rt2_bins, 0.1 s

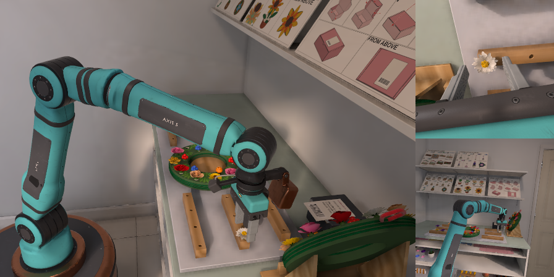R 746 -302 914, 0 0 -100, -34 94 0, 58. Base. Camera 629 -953 1499, 2 89 -46, 100 0 4

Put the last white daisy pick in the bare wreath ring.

0 128 128 125 128 128 128 120 128 128 128
